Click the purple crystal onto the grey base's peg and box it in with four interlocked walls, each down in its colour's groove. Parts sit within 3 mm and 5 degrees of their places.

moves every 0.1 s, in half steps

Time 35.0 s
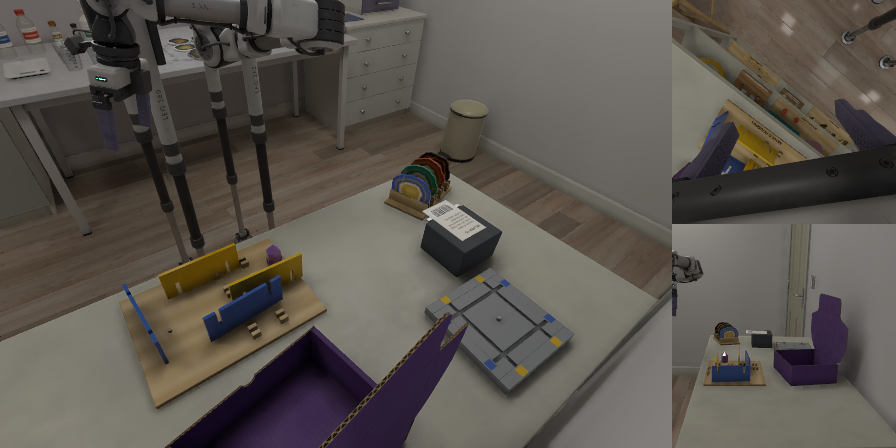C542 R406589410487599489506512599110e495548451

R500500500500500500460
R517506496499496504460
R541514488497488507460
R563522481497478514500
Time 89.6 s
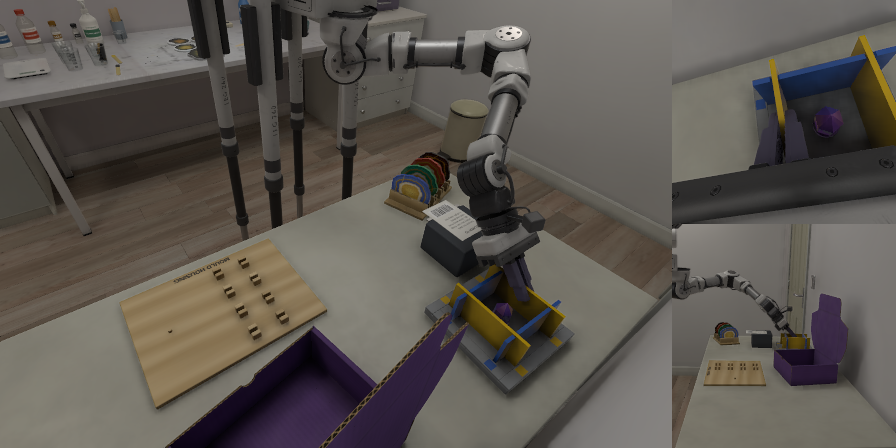C542 R589634352538572442416500446011e597563467

hold
hold
R500494500500500500515
R495476509
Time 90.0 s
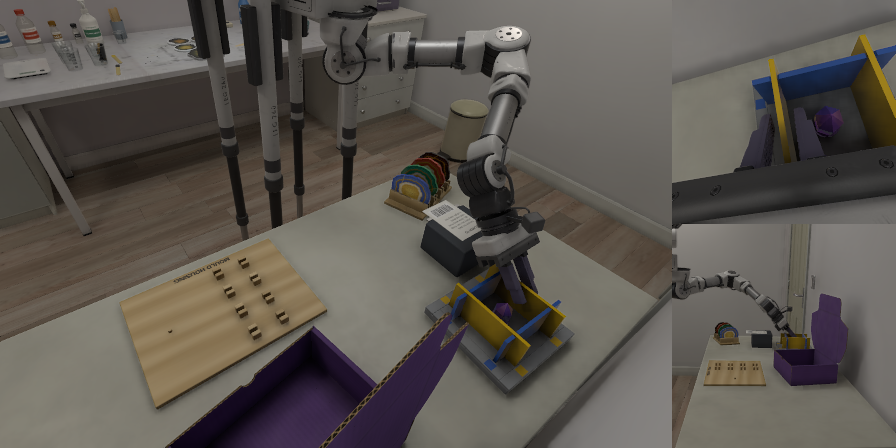C542 R589634352538572442416500446031e597563467

R488452519
R479434533
R468428544
R468438550e495446541
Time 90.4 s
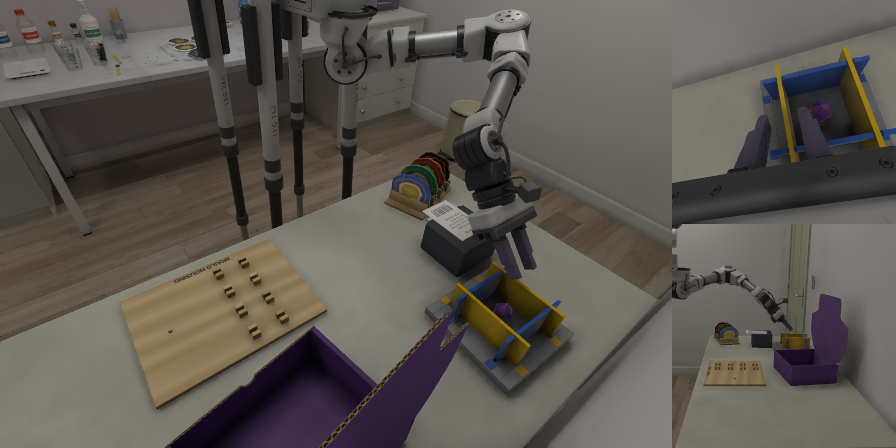C542 R585621359538572442416500446032e597554473

R469452548
R475466538
R481478527
R491488514
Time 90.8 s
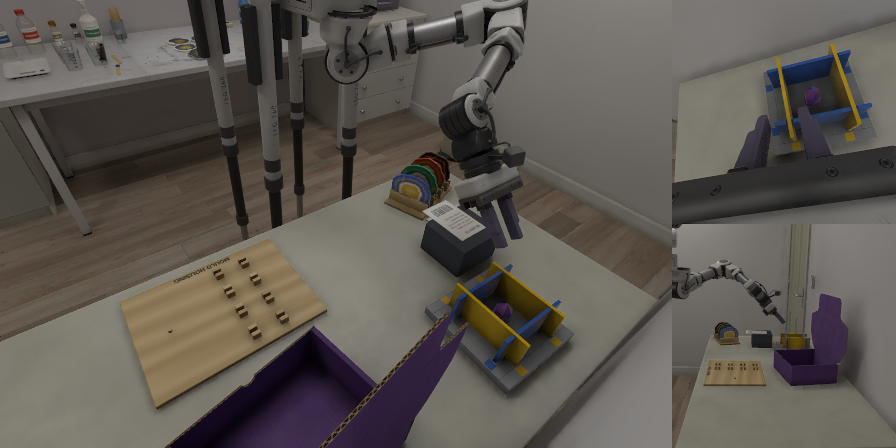C542 R580613367538572442416500446032e596547480

hold
hold
hold
hold
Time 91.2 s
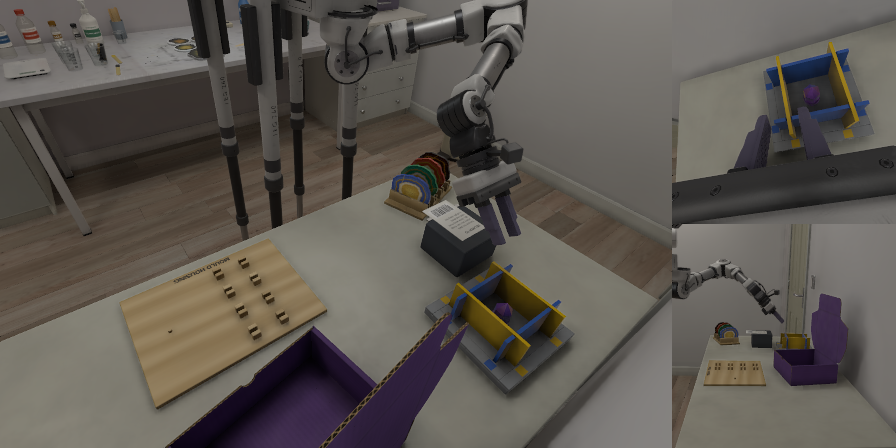C542 R579613368538572442416500445032e596547480

hold
hold
hold
hold
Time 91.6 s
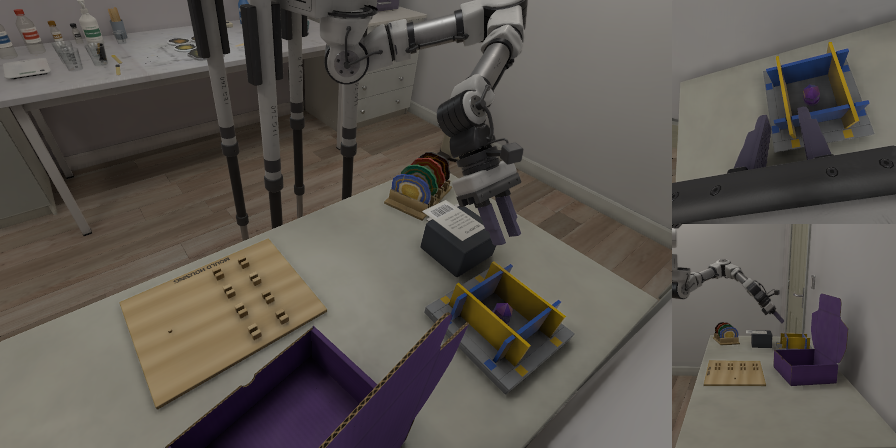C542 R579613368538572442416500446032e596547480

done
